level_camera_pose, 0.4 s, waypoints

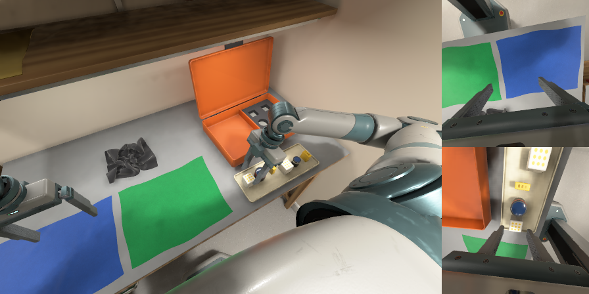R 111 595 337, -22 97 -12, 48 1 -88, 63. L -418 514 139, 0 100 0, -88 0 -47, 128. Base. Head -28 52. Camera 1473, 0 79 61, 100 0 0
R528649334478597488548501412063 L396629285500600500412500453128 B500500500 E500500

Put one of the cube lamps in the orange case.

R528653334478597488548500412060
